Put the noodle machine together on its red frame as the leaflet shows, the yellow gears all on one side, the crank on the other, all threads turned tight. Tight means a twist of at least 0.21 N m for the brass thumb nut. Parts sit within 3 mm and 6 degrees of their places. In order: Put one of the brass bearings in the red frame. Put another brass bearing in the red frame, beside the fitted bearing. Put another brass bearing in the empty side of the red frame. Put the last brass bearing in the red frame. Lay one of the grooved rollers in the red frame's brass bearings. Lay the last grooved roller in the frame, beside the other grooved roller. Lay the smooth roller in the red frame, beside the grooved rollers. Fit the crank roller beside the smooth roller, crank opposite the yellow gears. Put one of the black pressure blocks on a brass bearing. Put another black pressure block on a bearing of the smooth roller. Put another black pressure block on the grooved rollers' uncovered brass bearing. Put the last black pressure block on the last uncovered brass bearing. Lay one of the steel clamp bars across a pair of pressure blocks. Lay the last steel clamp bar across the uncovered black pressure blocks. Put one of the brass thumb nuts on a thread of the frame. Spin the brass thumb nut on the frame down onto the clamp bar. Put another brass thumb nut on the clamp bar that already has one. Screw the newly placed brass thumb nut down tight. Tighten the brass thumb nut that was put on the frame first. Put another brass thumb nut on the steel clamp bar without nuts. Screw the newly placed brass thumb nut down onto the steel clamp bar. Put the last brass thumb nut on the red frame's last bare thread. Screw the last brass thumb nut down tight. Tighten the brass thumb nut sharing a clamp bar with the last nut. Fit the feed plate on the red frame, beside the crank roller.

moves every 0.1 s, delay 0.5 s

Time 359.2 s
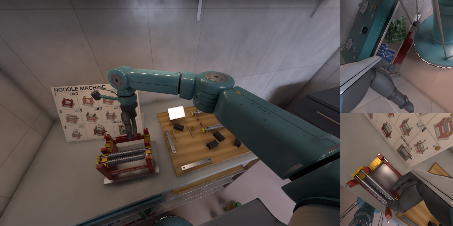C544 R462596315516566426484575564034t515523624i522571625m504572625e527546315 L422691192486589456506457410096t515512623i521394624m504394625e434583144 E483543

R548512519507499501500e548501498
R548513518508499502500
R549513518509499502500
R549513518509499502500
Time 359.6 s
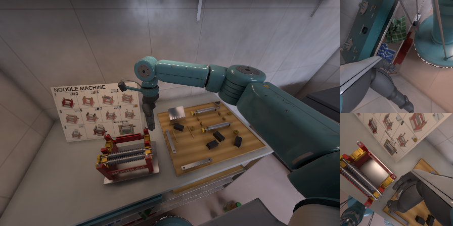C544 R482593323514571431482570569034t515523624i522571625m504572625e548544320 L422691192486589456506457410096t515512623i521394624m504394625e434583144 E483544

R548513519509500502500
R548512519510499502500
R549512518512499502500e543501479
R549513517512499503500e543500475
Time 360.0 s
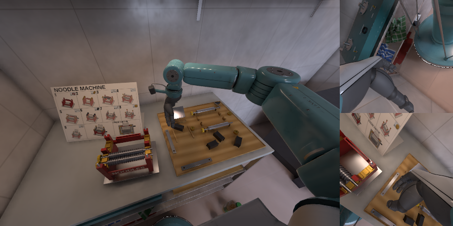C544 R500598331513578439480562575034t515523624i522571625m504572625e569545320 L422691192486589456506457410096t515512623i521394624m504394625e434583144 E483543

R549512517512499503500
R549513518513499503500
R548513518514499503500
R548514517515499504500
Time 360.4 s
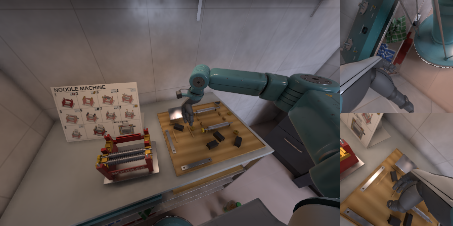C544 R523605340511588453476548584034t515523624i522571625m504572625e589547313 L422691192486589456506457410096t515512623i521394624m504394625e434583144 E483543

R548515516515499504500
R545516515514500503500
R538516514512500503500
R528515510510499503500
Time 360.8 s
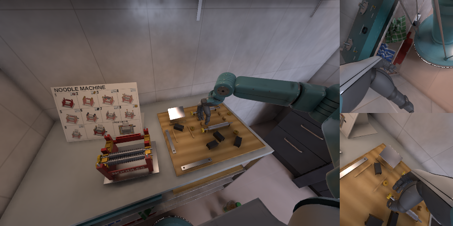C544 R544611349507595471473530591034t515523624i522571625m504572625e606548302 L422691192486589456506457410096t515512623i521394624m504394625e434583145 E483543

R518511506507499502500
R510506503
hold
R501501500
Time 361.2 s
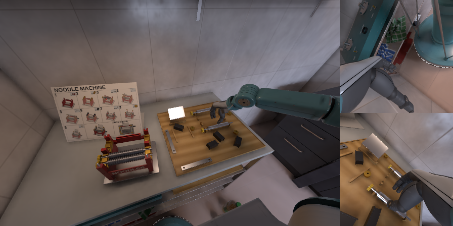C544 R564617357502600491471509595034t515523624i522571625m504572625e618549288 L422691192486589456506457410096t515512623i521394624m504394625e434583145 E483543

hold
hold
hold
R499504500
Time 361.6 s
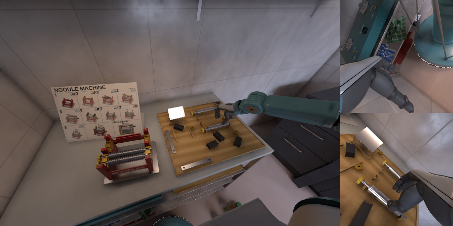C544 R570621359500600499470501595034t515523624i522571625m504572625e621549283 L422691192486589456506457410096t515512623i521394624m504394625e434583145 E483543

R499510501501501500500
R500518501
R500524501
R499524500
R500520500
R500514500
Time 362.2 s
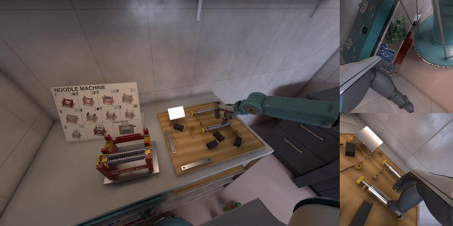C544 R571623359500600499470500596034t515523624i522571625m504572625e621550283 L422691192486589456506457410096t515512623i521394624m504394625e434583145 E483543

R500509500
hold
hold
hold
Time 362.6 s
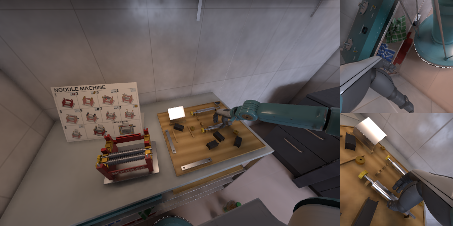C544 R570632360500600500471500596034t515523624i522571625m504572625e620552285 L422691192486589456506457410096t515512623i521394624m504394625e434583145 E483543

Rt500505500i500495500m500495500
Rt500511500i500489500m500490500
Rt500511500i500488500m500489500
Rt500503500i500497500m500495500
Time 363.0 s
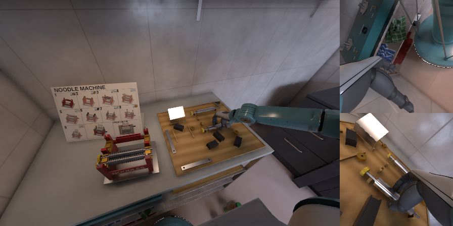C544 R570635360500600500471500596034t515523624i522571625m504572625e619554286 L422691192486589456506457410096t515512623i521394624m504394625e434583145 E483543

Rt501509497i499496498m500500499
Rt502519493i499490495m500498497
Rt503526490i499485494m500494497
Rm500494497
Rt502525491i499483494m500491497
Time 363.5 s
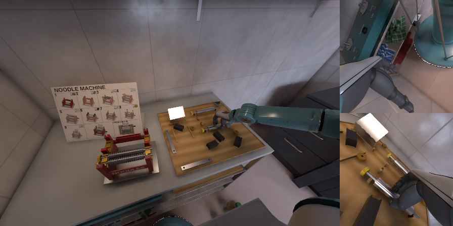C544 R570635360500600500471500596021t515528625i522563626m504564626e619554286 L422691192486589456506457410096t515512623i521394624m504394625e434583145 E483543

hold
Rm500492497
hold
hold
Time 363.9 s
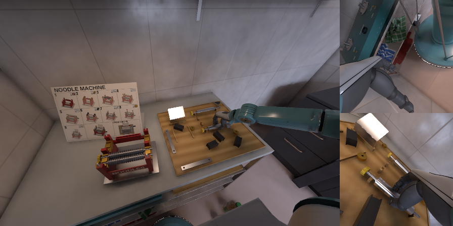C544 R570635359500600500471500596019t515530624i521563625m504564624e619554286 L422691192486589456506457410096t515512623i521394624m504394625e434583145 E483543

R500497501
R500494501
R499486500
R496479500
R489474499
R479470499499500500500
R467471498498501500500e493494512
R456474496498501500500
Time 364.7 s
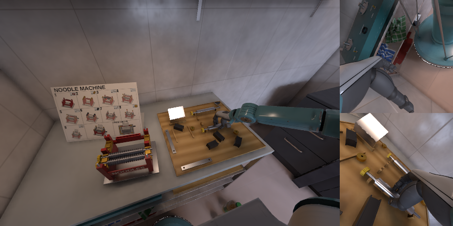C544 R570634359500600500471500596019t515529624i521563625m504564625e619554286 L422691192486589456506456410096t515512623i521394624m504394625e434583144 E483543

R451476494498501500500
R450477493497501500500
R449477492497501500500
R449477491e472496528
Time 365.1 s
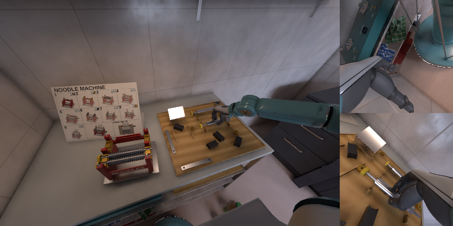C544 R564623359500600499471501596019t515529624i521563625m504564625e619551286 L422691192486589456506457410096t515512623i521394624m504394625e434583144 E483543

R449477489498500500500
R450477488497501500500
R451477486497501500500
R451477485497501500500
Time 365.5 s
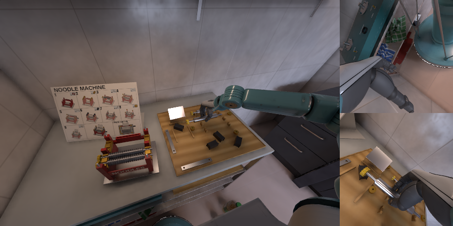C544 R543613356500600496473504596019t515530624i521563625m504564625e613551295 L422691192486589456506456410096t515512623i521394624m504394625e434583144 E483543

R451477484497501500500e459491522
R451479483e458489519
R451482481498501500500e456491516
R451486479497501501500e454494513
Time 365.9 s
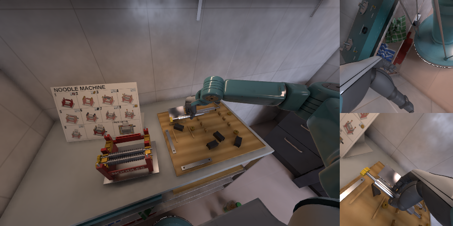C544 R524605352500600493474507596019t515530624i521563625m504564625e600549306 L422691192486589456506456410096t515512623i521394624m504394625e434583144 E483543

R451492477497501501500e453496510
R451497475497501500500e451498507
R452500474497501500500e450499503
R452500473e449500499
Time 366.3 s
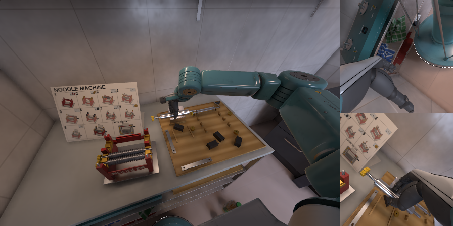C544 R501595344500599489475511596019t515530624i521563625m504564625e582546316 L422691192486589456506456410096t515512623i521394624m504394625e434583144 E483544

R453502471498501501500e451501496
R455504470497501501500e452503493
R460508473e458505491
R467512476498500500500e464507490
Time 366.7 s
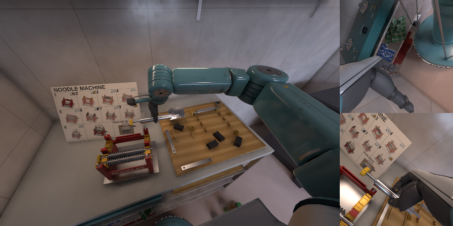C544 R479593334500599484477516596019t515530624i521563625m504564625e562544320 L422690192486589456506456410096t515512623i521394624m504394625e434583144 E483544

R477515483e476509492
R486515490e485510494
R494512496500501501500e494506497
R499508498
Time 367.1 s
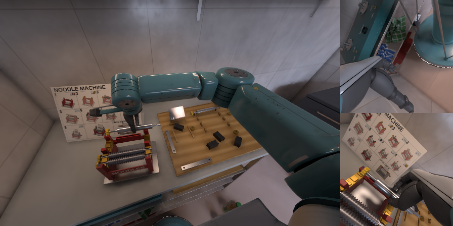C544 R462594323499598480479519596019t515530624i521563625m504564625e541545319 L422691192486589456506457410096t515512623i521394624m504394625e434583144 E483543

hold
hold
hold
R501498499499500501500
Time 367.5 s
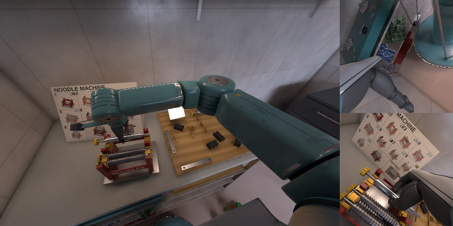C544 R451601315500598478479521595019t515530624i521563625m504564625e529549315 L422691192486589456506456410096t515512623i521394624m504394625e434583144 E483543

R501499499499501501500
R501505499
R500511499
R500515499
R500515500
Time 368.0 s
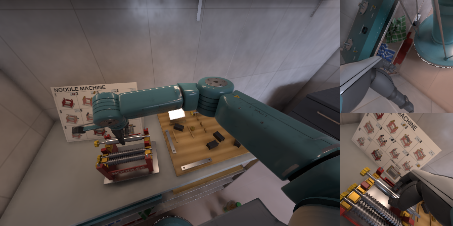C544 R451603315499598479479521596019t515530624i521563625m504564625e529550315 L422691192486589456506457410096t515512623i521394624m504394625e434583144 E483543

R500512500
R500509500
R501505501
R503502501
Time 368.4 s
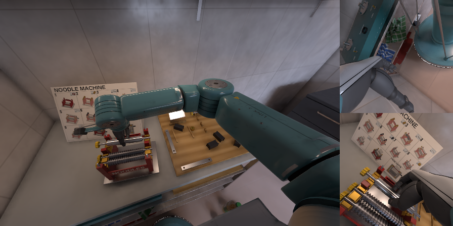C544 R451606314498597478480521596019t515530624i521563625m504564625e529552315 L422691192486589456506457410096t515512623i521394624m504394625e434583145 E483543

R502501500500500498500
R500502500500500496500
R499501500501500496500
R499501500
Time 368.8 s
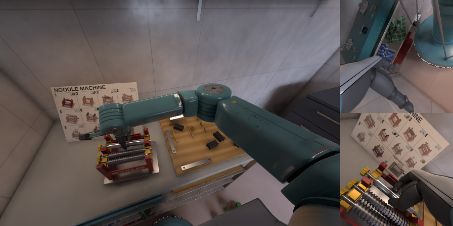C544 R451612314498597478480521596019t515530624i521563625m504564625e529555315 L422691192486589456506457410096t515512623i521394624m504394625e434583144 E483543

R499501500500500499500
hold
hold
R500501500t502520494i499487496m501494498
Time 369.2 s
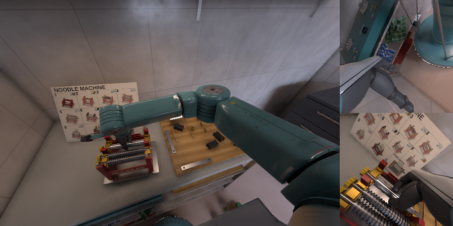C544 R451613314500597478481522596019t515530624i521563625m504564625e528556314 L422691192486589456506457410096t515512623i521394624m504394625e434583144 E483543

Rt501507498i500496499m500498499
Rt500499500i500501500m500501500
Rt500499500i500501500m500502500
Rt500498500i500501500m500503500
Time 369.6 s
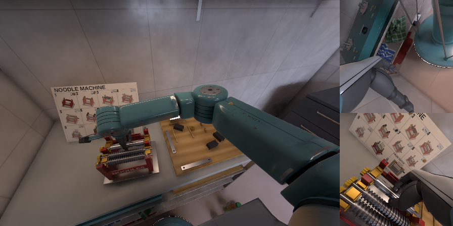C544 R451613314503598479481521596019t515529624i521563625m504564624e527556314 L422691192486589456506457410096t515512623i521394624m504394625e434583145 E483543

Rt500497500i500502500m500504500
Rt500496500m500504500
Rt500495501m500505500
Rt500494501m500505500
Rt500493501m500506500
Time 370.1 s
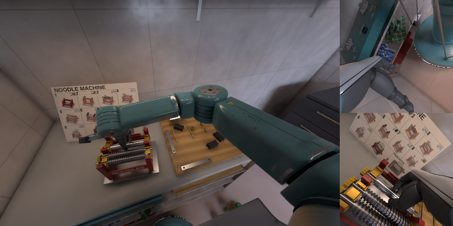C544 R451613314503598479481521596021t515529624i521565625m504564625e527556314 L422691192486589456506457410096t515512623i521394624m504394625e434583145 E483543

Rt500492501
R499499501m500507501
R499496502t500491501m500508501
R500490503t500491501
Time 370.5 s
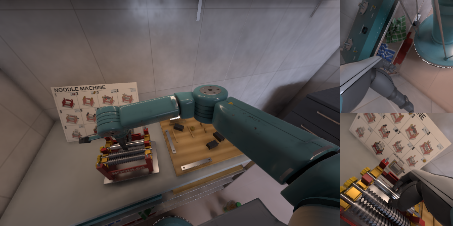C544 R451613314503598479481521596022t515529623i521567625m504565624e527556314 L422691192486589456506457410096t515512623i521394624m504394625e434583145 E483543

R502484505t501489501i500502500m500510501
R507477508t500494500i500503500e507485505
R513472512501499500500t500501500i500503500m500499500e514482508
R523473518t500504500m500496500e525483510
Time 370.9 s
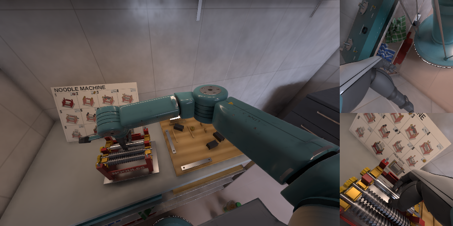C544 R451613314503598479482521596023t515529623i521567625m504565624e527555314 L422691192486589456506457410096t515512623i521394624m504394625e434583145 E483543

R532476523502499500500t500504500i500501500
R538483527502499500500
R541491529502499500500
R542499530502499500500
